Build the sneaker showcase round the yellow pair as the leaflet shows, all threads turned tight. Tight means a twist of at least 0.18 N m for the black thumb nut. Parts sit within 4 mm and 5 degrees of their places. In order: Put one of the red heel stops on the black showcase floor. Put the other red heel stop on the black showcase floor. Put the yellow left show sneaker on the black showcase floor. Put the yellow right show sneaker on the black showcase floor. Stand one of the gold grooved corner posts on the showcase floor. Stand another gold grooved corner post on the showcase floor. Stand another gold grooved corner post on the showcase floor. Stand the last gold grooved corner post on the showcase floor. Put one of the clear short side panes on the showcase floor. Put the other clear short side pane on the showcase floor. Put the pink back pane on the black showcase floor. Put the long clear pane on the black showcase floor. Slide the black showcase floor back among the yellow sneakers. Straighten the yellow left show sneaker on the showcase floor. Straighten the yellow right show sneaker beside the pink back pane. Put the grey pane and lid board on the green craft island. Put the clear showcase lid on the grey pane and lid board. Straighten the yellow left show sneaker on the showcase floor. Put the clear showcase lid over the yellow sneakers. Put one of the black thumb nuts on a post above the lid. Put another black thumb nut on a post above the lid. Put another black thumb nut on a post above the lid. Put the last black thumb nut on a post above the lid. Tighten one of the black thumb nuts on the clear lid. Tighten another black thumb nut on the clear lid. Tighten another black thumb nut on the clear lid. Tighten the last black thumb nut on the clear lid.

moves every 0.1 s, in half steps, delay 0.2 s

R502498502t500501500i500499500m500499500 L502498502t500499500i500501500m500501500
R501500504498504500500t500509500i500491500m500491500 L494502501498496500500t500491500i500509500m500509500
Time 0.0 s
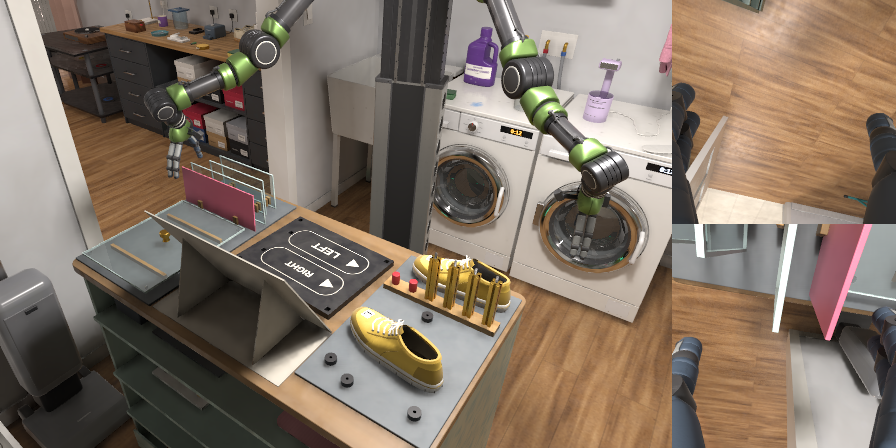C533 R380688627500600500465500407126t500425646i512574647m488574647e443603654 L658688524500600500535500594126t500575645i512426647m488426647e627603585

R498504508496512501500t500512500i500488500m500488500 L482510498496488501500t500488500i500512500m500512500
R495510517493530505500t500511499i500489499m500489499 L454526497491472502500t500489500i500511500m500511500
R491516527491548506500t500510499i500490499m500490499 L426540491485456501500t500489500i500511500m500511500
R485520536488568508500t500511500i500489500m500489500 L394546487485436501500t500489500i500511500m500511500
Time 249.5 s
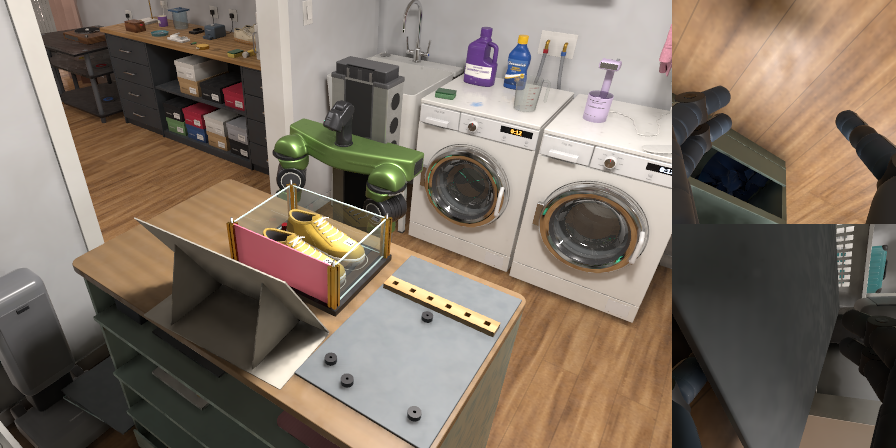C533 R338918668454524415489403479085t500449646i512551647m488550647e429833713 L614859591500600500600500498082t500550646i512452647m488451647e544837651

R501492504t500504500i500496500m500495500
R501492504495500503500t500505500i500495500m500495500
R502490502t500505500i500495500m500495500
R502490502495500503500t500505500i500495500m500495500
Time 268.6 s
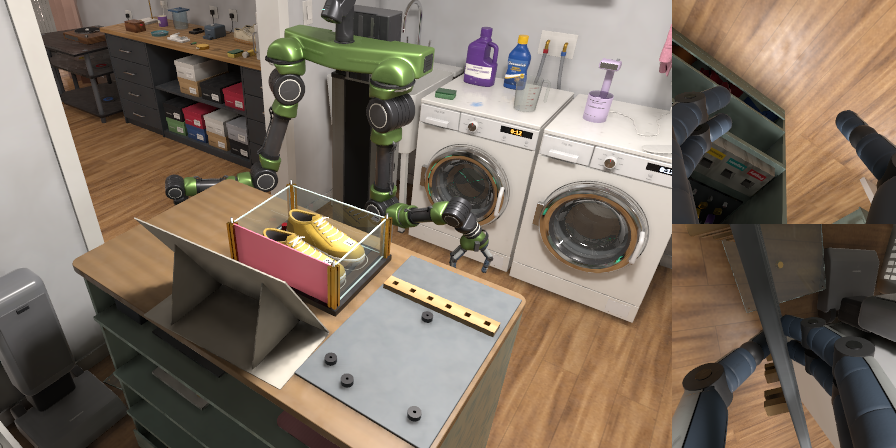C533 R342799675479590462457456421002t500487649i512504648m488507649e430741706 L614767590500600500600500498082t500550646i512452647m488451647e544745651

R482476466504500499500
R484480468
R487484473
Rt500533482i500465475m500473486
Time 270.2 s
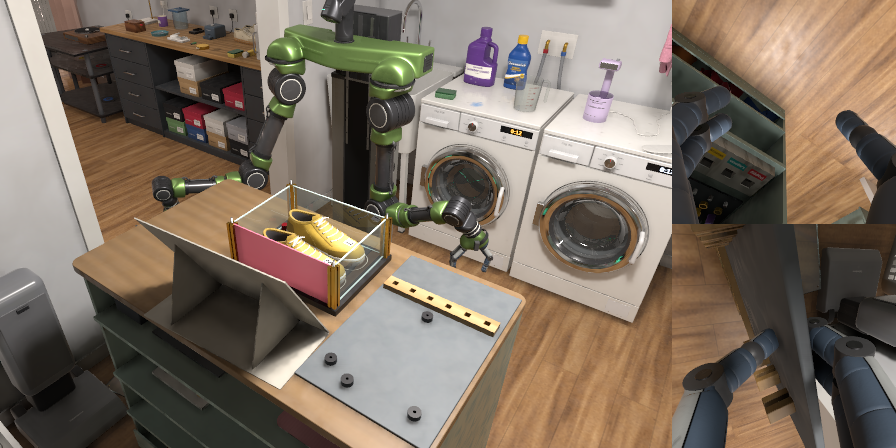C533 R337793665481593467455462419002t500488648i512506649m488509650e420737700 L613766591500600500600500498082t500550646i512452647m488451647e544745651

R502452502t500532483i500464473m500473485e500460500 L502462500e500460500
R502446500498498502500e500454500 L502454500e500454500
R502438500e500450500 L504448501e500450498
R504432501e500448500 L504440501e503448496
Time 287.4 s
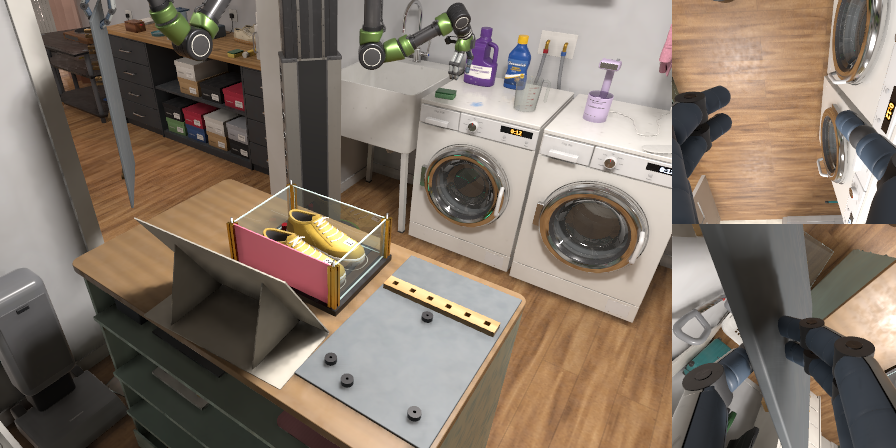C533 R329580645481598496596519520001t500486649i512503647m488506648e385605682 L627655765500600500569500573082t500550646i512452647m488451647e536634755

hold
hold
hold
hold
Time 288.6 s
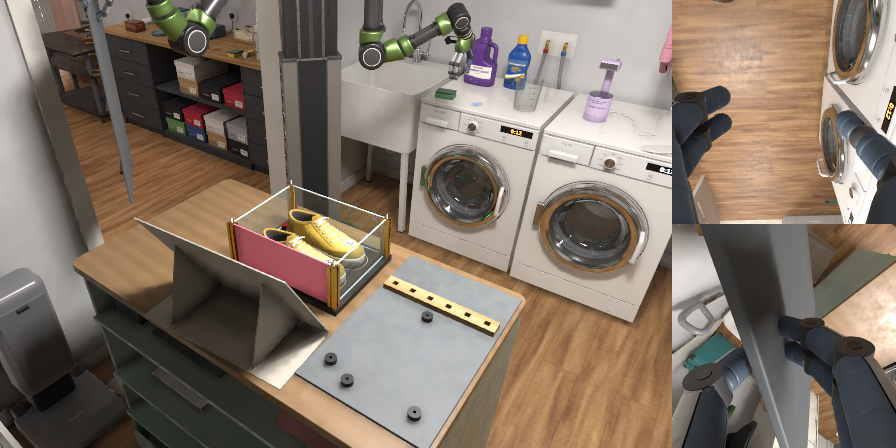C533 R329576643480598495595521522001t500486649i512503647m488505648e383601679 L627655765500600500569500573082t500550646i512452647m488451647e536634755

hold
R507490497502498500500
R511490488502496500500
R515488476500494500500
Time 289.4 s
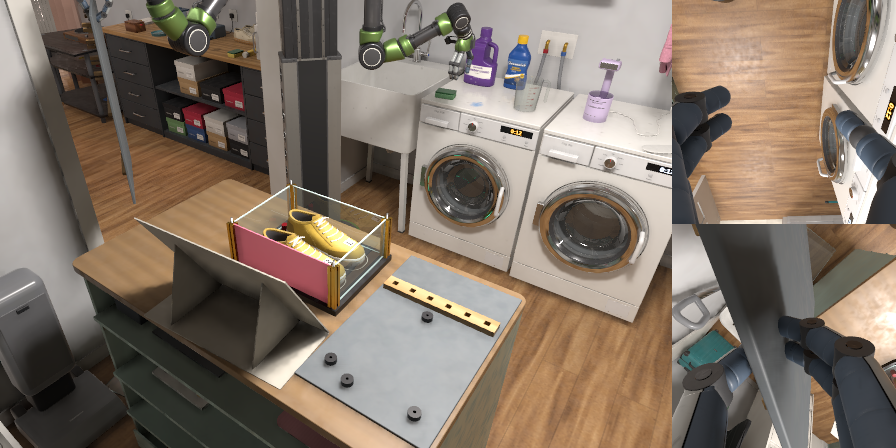C533 R331575638481598495594520526001t500486649i512503647m488506648e384600677 L627655766500600500569500573082t500550646i512452647m488451647e536634755

R527486444498484500500
R528488440500484500500
R532486433500484500500
R534488429500482500500
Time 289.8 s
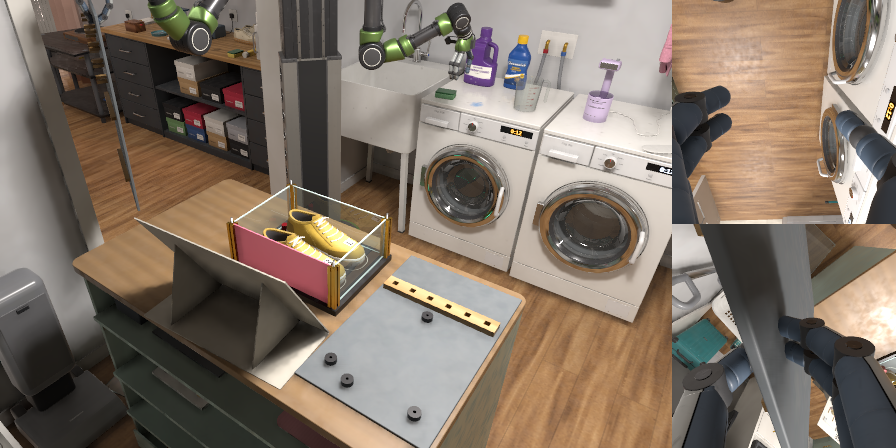C533 R335575627482598493592519534001t500486649i512503647m488506648e386599673 L627655765500600500569500573082t500550646i512452647m488451647e536634755

R537488426500482500500
R537488426500482500500
R535488425500482500500t500536479i500470480
R535490425500484500500
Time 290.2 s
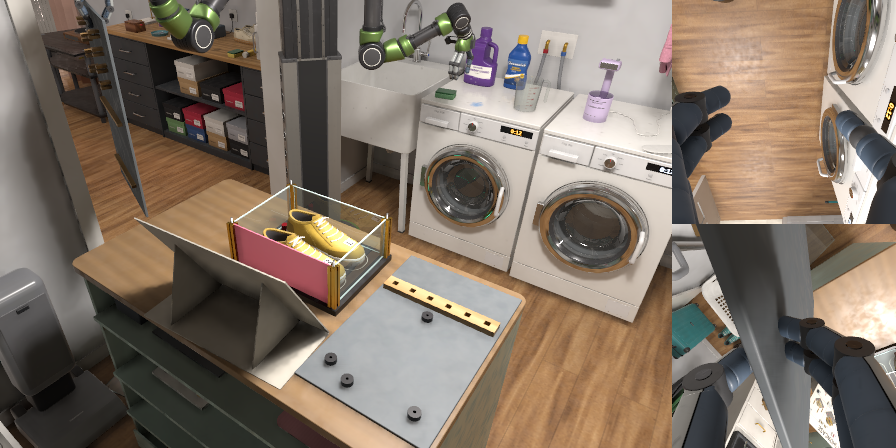C533 R340575614483598492588518544001t500486649i512503647m488506648e390595667 L627655765500600500569500573082t500550646i512452647m488451647e536634755

R535490425498484500500
R535492425498484500500t500537479m500478489
R535492425500484500500
R535492425500486500500
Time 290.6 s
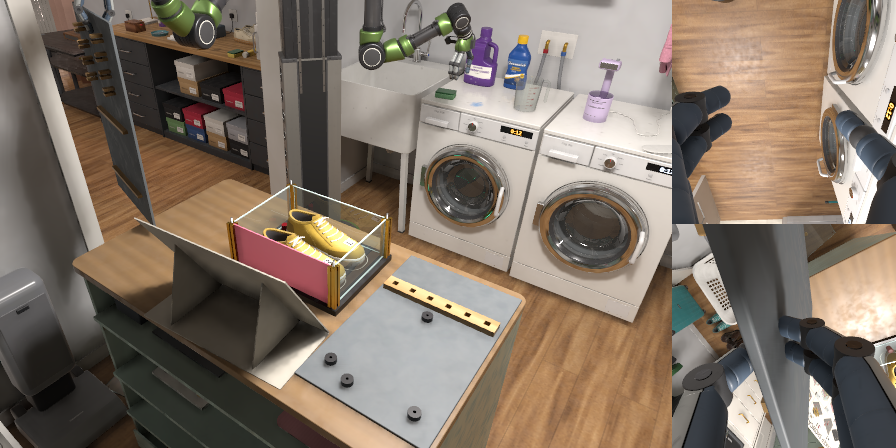C533 R346575599485598491583517553001t500486649i512503647m488506648e393591662 L627655765500600500569500573082t500550646i512452647m488451647e536634755

R535492425500486500500
R535494425500486500500
R535494425500486500500
R535496427500488500500
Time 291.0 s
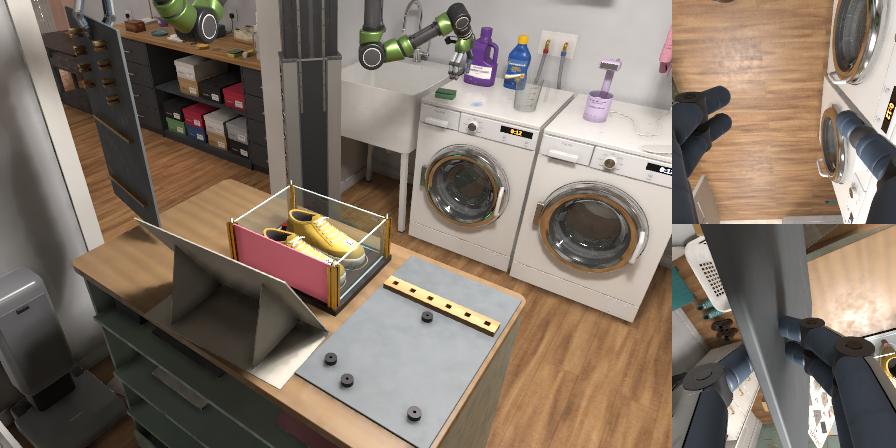C533 R352575585487599490578516560001t500486649i512503647m488506648e397586657 L627655765500600500569500573082t500550646i512452647m488451647e536634755

R534494431498488500500
R533496435498490500500
R530494441500490500500t500537478i500471481
R527494446500490500500
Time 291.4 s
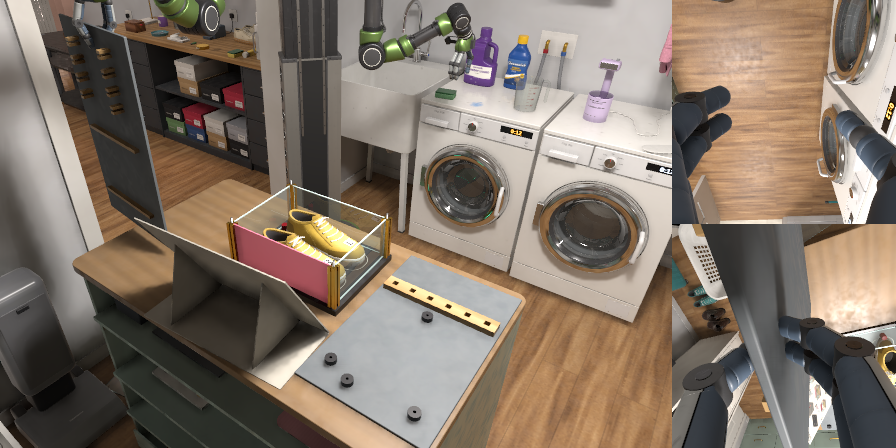C533 R356576572488599490574515566001t500486649i512503647m488506648e400579652 L627655765500600500569500573082t500550646i512452647m488451647e536634755

R524494452500492500500
R523494456500492500500
R522492460
R522492464498494502500
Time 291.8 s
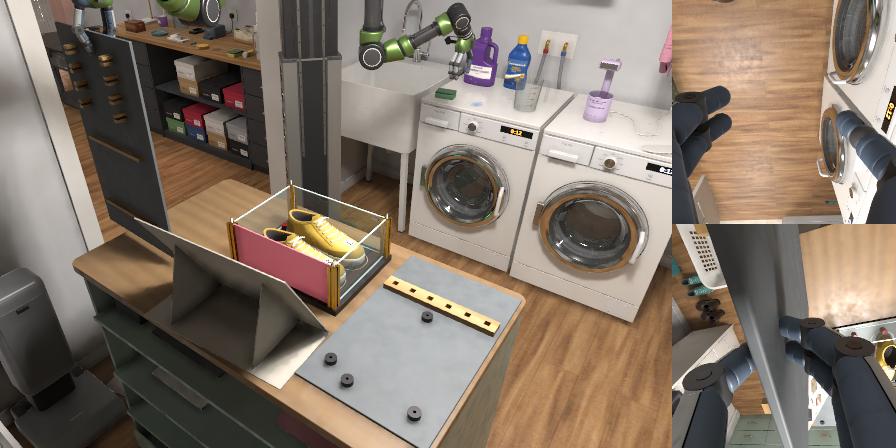C533 R361578560490599490570514570001t500486649i512503647m488506648e402572648 L627655765500600500569500573082t500550646i512452647m488451647e536634755

R519492467498494502500
R518492469
R516492473500496500500
R515492476500496500500
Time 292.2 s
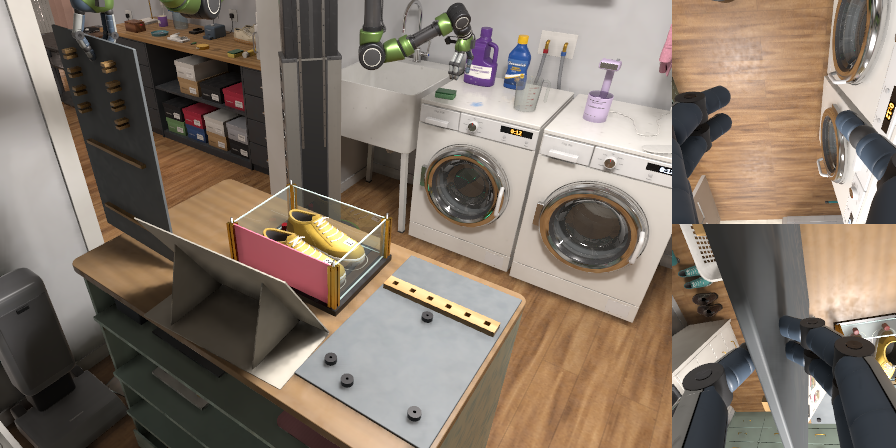C533 R364578552491599490567514573001t500486649i512503647m488506649e404566645 L627655765500600500569500573082t500550646i512452647m488451647e536634755

R514492482500496500500
R510490490
R507488497498498502500
hold
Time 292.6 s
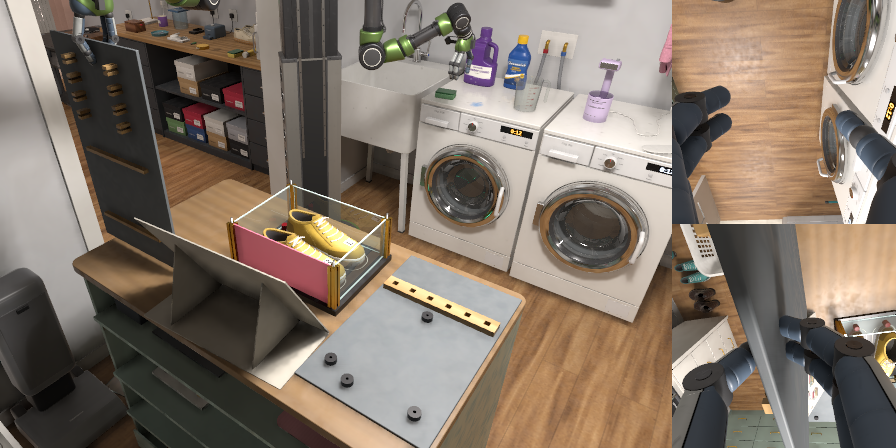C533 R366579547491599490565513575001t500486649i512503647m488506649e405560643 L627655765500600500569500573082t500550646i512452647m488451647e536634755

hold
hold
hold
hold
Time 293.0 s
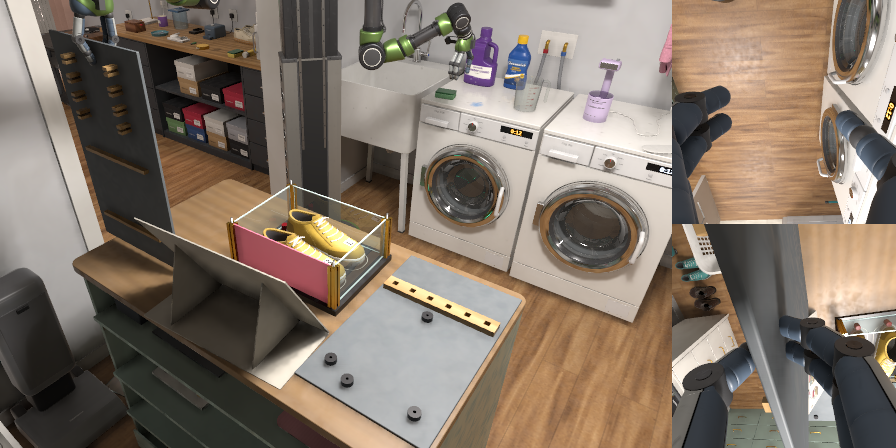C533 R367579546491599490565514575001t500486649i512503647m488506649e405559643 L627655765500600500569500573082t500550646i512452647m488451647e536634755

R505488507
hold
hold
R503488507
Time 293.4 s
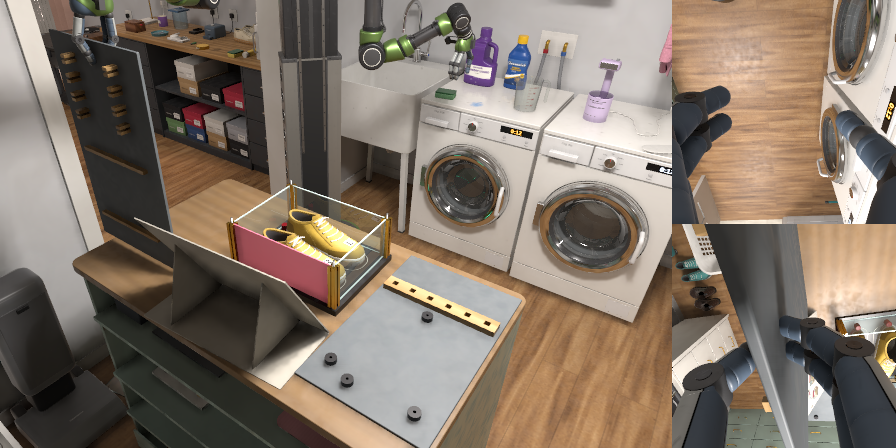C533 R367579546491599490565514575001t500486649i512503647m488506649e405559643 L627655765500600500569500573082t500550646i512452647m488451647e536634755

Rt500537477i500471481m500479489
hold
hold
R503492507
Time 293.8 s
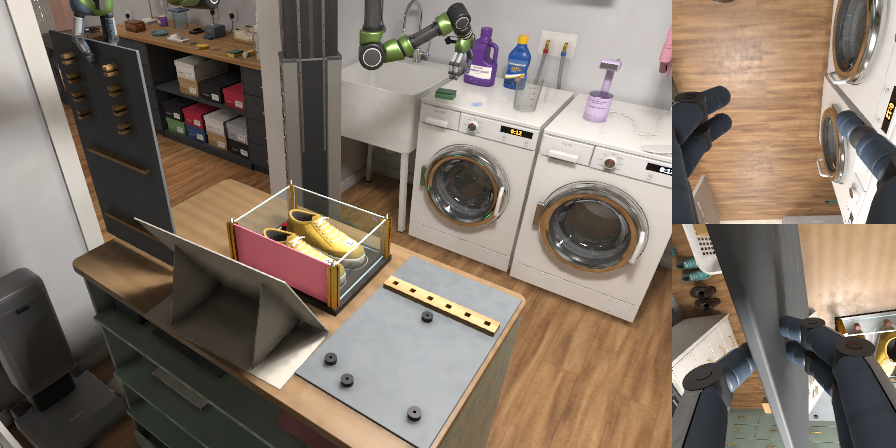C533 R367579546491599490565514575001t500486649i512503647m488506649e405559643 L627655765500600500569500573082t500550646i512452647m488451647e536634755

R505498507
R505502507
R505504507
R503504507
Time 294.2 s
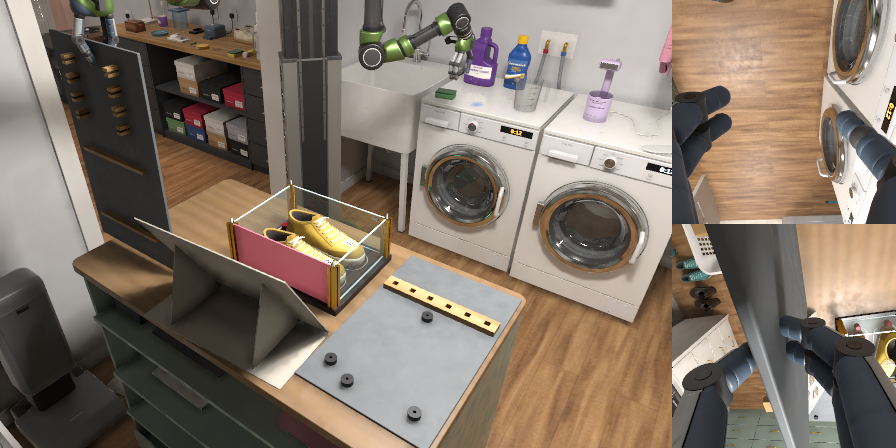C533 R367580546491599490565514575001t500487649i512504647m488507649e405559643 L627655765500600500569500573082t500550646i512452647m488451647e536634755

R503504507
R503502507
R503498507
R503494507
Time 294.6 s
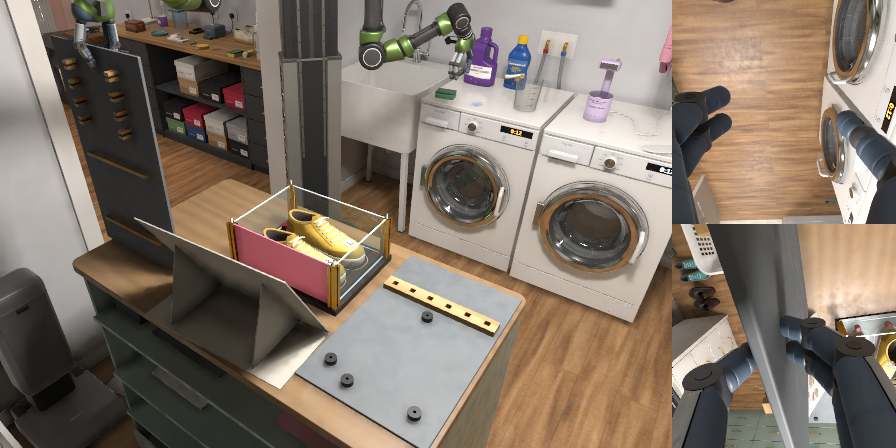C533 R367582546491599490565514575001t500487649i512504647m488506649e405561644 L627655765500600500569500573082t500550646i512452647m488451647e536634755

hold
hold
R511490515498500502500
R520490524495500503500
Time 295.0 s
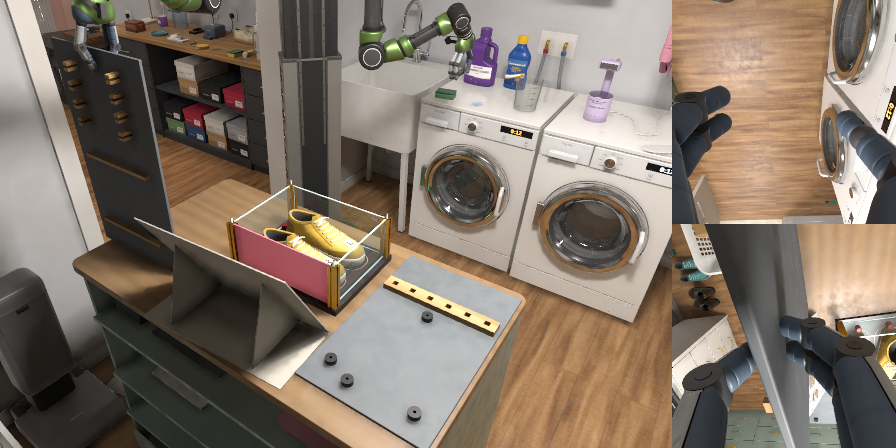C533 R366583547491599490565514575001t500487649i512504647m488507649e405562644 L627655765500600500569500573082t500550646i512452647m488451647e536634755

R527492538493500505500
R532492545493500507500
R536494552492500509500
R540496555490500508500
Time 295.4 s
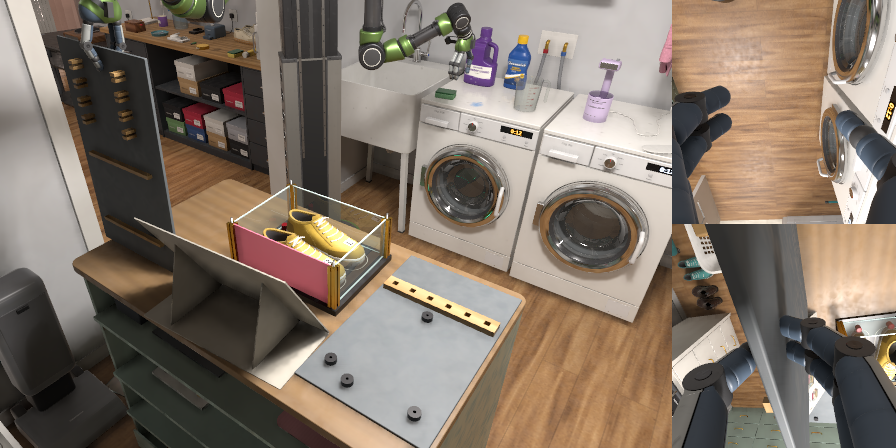C533 R369583550490599487565517574001t500487649i512504647m488507649e407568645 L627655765500600500569500573082t500550646i512452647m488451647e536634755

R541498559488500508500
R543500562488500510500
R548502567488500510500
R551504569487500512500t500538477i500471482m500479491
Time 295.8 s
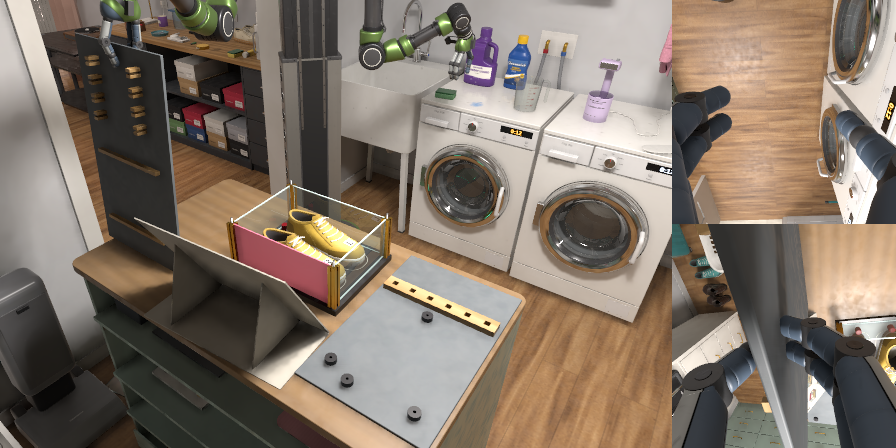C533 R375584559485597481564525573001t500487649i512504647m488506649e411583650 L627655765500600500569500573082t500550646i512452647m488451647e536634755

R553508574485500511500
R554512576485500511500
R556516578485500511500
R554520576485500511500
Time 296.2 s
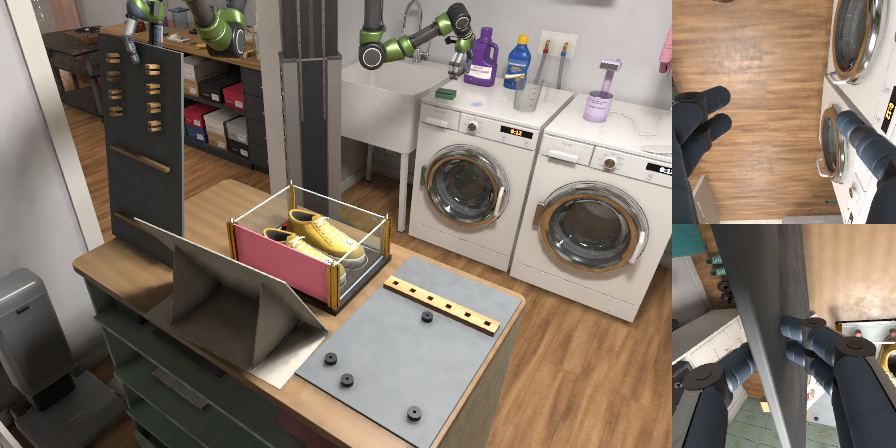C533 R383586569479594474562533571001t500487649i512504647m488507649e417598659 L627655765500600500569500573082t500550646i512452647m488451647e536634755

R552522576485500511500
R553526574485498511500
R553530574485498513500
R551532571485500513500
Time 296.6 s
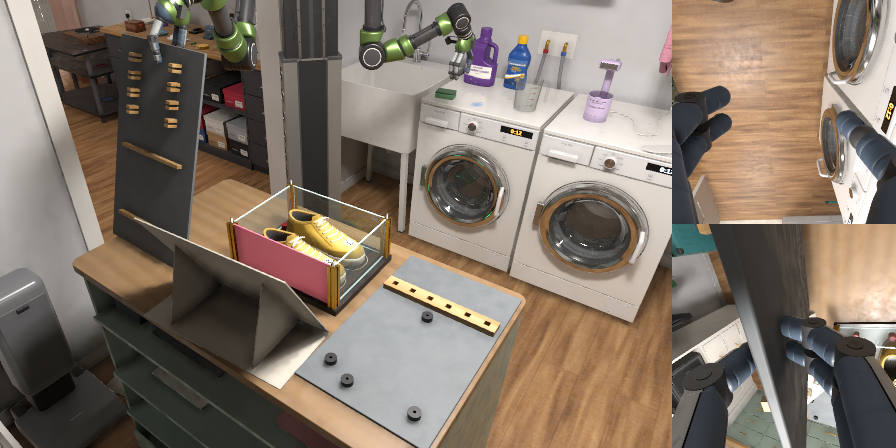C533 R393590583473589464560545567001t500487649i512504647m488507649e424611671 L627656766500600500569500573082t500550646i512452647m488451647e536634755

R551538569485500511500
R550540567485500511500
R550542565485500511500
R548546565485500511500
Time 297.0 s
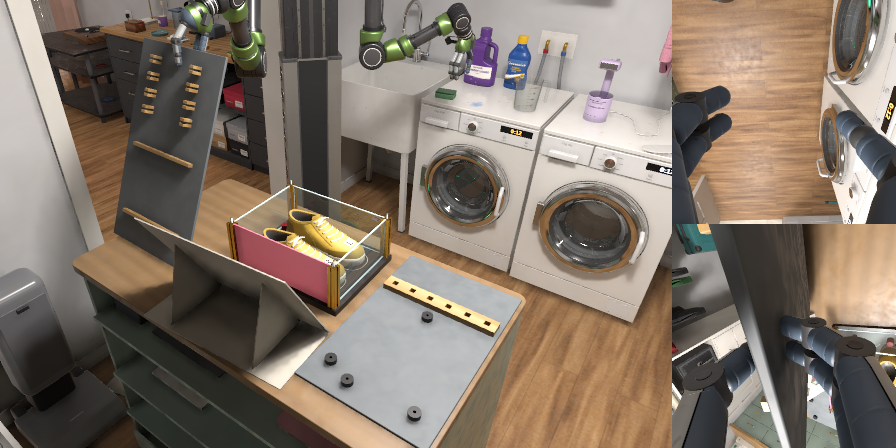C533 R402596595467583456556555562001t500487649i512504647m488506649e430622687 L627656766500600500569500573082t500550646i512452647m488451647e536634755

R549548563485500511500
R547552562485500511500
R545554560485498513500
R543556560485498513500
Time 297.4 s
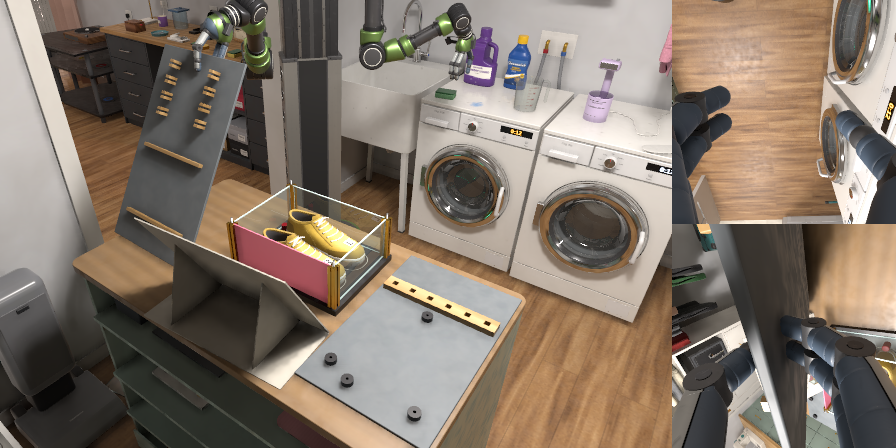C533 R411604607461576449552564556001t500487649i512504647m488507649e433630706 L627656766500600500569500573082t500550646i512452647m488451647e536634755

R544556558485500511500
R544558558484500511500
R542560555484500511500
R542564555485500513500
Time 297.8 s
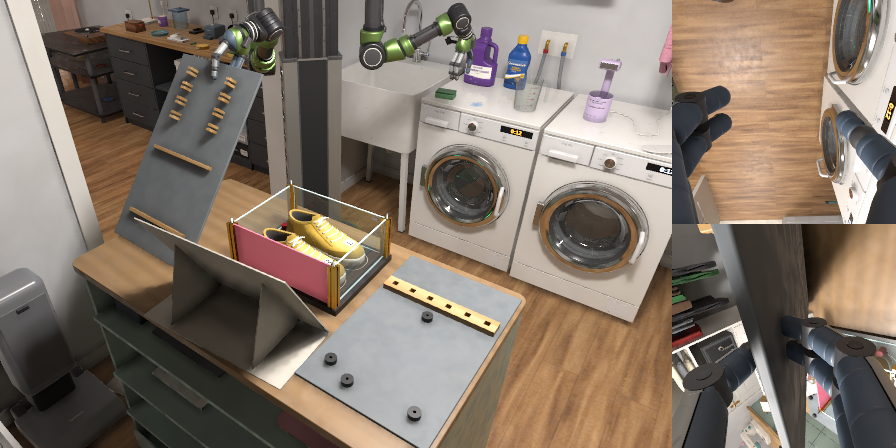C533 R419613617456568442547573550001t500487649i512504647m488507649e432634726 L627656766500600500569500573082t500550646i512452647m488451647e536634755

R540564553485500513500
R539566551485498511500
R537568550485498511500
R537570548485500511500
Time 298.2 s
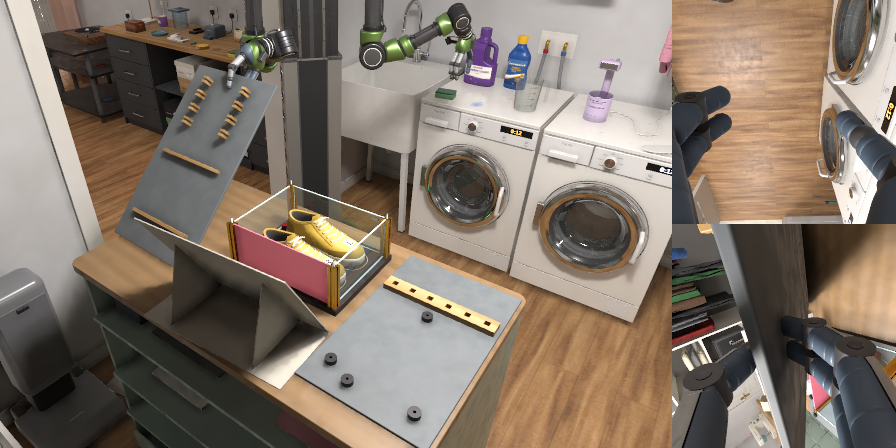C533 R426624626451559436542580542001t500487649i512504647m488507649e426633742 L627656766500600500569500573082t500550646i512452647m488451647e536634755

R535572548485500511500
R534572545484500511500
R532574543485500511500
R530576543485500513500
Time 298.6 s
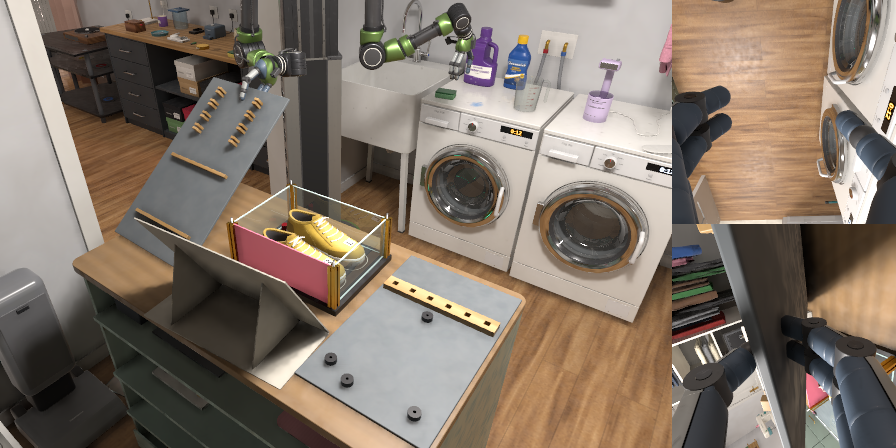C533 R433637634448550430536586535001t500487649i512504647m488507649e419632749 L627656766500600500569500573082t500550646i512452647m488451647e536634755

R529578540485500513500
R527578540485500511500
R526580536485500511500
R522578533485500511500
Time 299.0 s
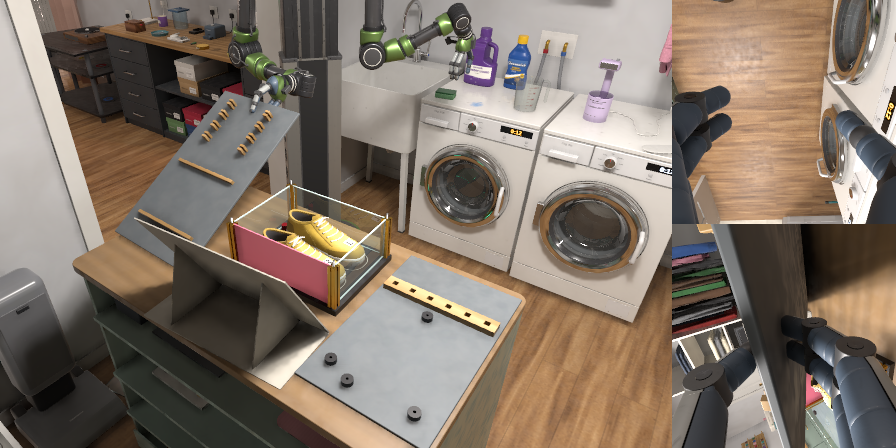C533 R439650641445539426530592526001t500487649i512504647m488507649e415631748 L627656766500600500569500573082t500550646i512452647m488451647e536634755

R517564526488500510500
R512546521491500506500
R506526511
Rt500538476i500471483m500479490
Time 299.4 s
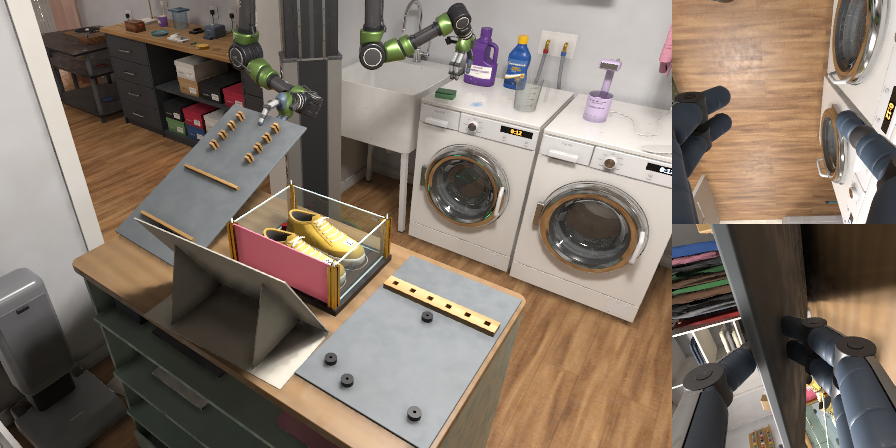C533 R443663646443529423524595518001t500487649i512504647m488507649e416632744 L627656766500600500569500573082t500550646i512452647m488451647e536634755

hold
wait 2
R498500502 L498502502
R498508502e500510500 L498508502e500510500
R498518502e500522500 L500520502e500522500
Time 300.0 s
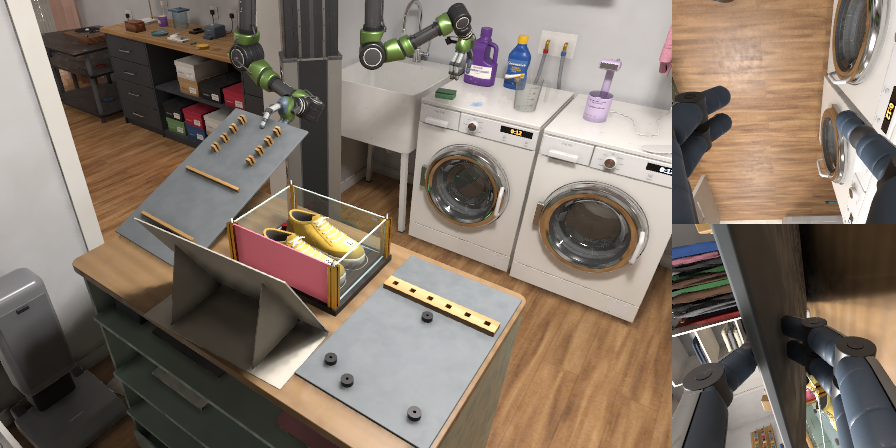C533 R443665647443528423523596517001t500487649i512505647m488507649e417632742 L627656766500600500569500573082t500550646i512452647m488451647e536634755

R498530502e498536502 L500532502e502536500
R498542502e500544500 L500544502e500544500
R498554502e502550498 L498554502e496548499
R498560502e505550497 L498560502e494550501
